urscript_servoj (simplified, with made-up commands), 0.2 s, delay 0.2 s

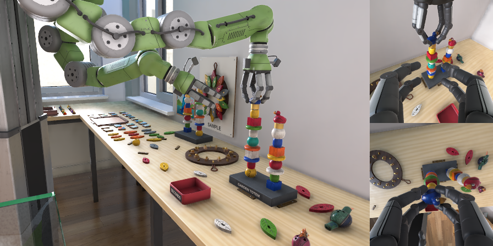R joints -20 58 28 19 130 134 -137, 660 16 1069, 0 -1 -100, 31 -95 0, 14, tips 19 -14 146, 18 15 146, -18 12 145, -18 -17 146. L joints -31 -67 96 77 137 60 -76, 523 35 1066, 86 -11 -49, -13 -99 0, 42, tips 18 29 147, 18 -29 147, -18 -29 147, -18 29 147. Torso joints 751. Base. Camera 325 -881 1191, 10 97 -22, 99 -11 1
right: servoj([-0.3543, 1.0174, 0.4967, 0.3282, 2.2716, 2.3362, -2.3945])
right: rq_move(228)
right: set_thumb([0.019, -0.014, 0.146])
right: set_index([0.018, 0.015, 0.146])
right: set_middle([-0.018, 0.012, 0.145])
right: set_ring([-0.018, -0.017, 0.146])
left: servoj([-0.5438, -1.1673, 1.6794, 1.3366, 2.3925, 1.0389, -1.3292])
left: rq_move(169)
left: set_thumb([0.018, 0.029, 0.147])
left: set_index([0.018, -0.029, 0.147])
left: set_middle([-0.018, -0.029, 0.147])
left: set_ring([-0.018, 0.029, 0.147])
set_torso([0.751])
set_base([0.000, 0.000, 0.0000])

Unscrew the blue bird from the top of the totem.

right: servoj([-0.3534, 1.0073, 0.5649, 0.2450, 2.3125, 2.2783, -2.9151])
right: rq_move(226)
right: set_thumb([0.019, -0.015, 0.146])
right: set_index([0.018, 0.016, 0.146])
right: set_middle([-0.018, 0.013, 0.145])
right: set_ring([-0.018, -0.018, 0.146])
left: servoj([-0.5428, -1.1654, 1.6796, 1.3365, 2.3939, 1.0410, -1.3322])
left: rq_move(168)
left: set_thumb([0.018, 0.030, 0.147])
set_base([0.000, 0.000, 0.0002])
